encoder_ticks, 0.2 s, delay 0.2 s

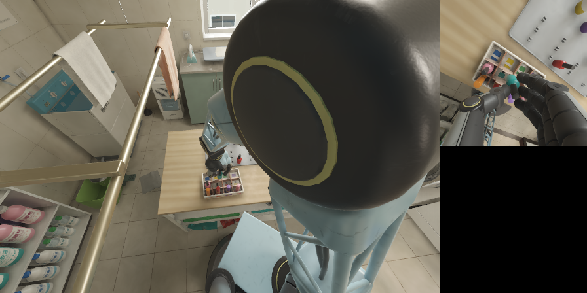R joints -79 23 -18 128 0 28 83, 316 432 168, 12 -3 -99, 93 -35 12, 12, tips 0 -18 176, 30 14 178, 0 18 179, -30 13 177. Torso joints 552. Base. Head 31 53. Camera 3 241 875, 51 31 -80, 51 -86 0
1153,2306,1844,3506,2053,2372,2987,12,0,-18,176,30,14,178,0,18,179,-30,13,177,552,0,0,2048,2400,2654

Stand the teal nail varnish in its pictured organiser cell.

1132,2335,1857,3525,2064,2334,3012,0,0,-14,175,30,14,177,0,13,177,-30,13,177,552,0,0,2048,2398,2654
